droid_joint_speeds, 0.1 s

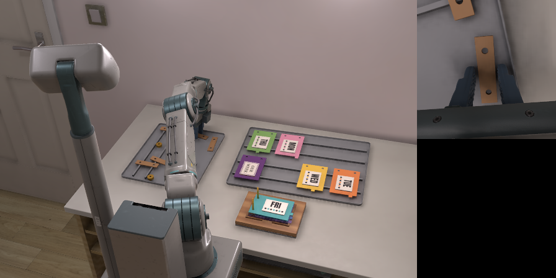R joints -22 69 -18 49 27 63 106, 738 210 17, 2 14 -99, 98 -22 -1, 28. Torso joints 499. Base. Camera -898 -452 1285, 75 28 -59, 31 -95 -6

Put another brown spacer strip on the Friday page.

[-0.02, -0.01, -0.01, 0.03, 0.02, -0.05, 0.07, 0.83, 0.000, 0.000, 0.000, 0.00]
